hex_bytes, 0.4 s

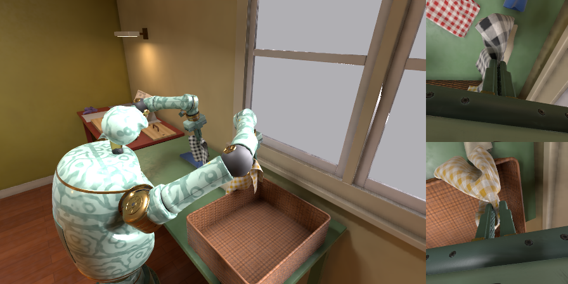R 178 508 893, 25 95 18, 76 -31 57, 9. L -75 502 1112, 19 97 16, 77 -24 59, 3. Base. Camera 819, 0 43 90, 100 0 0

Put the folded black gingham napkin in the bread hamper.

800800800800800800F26800800800800800800FFF80D2D27FB
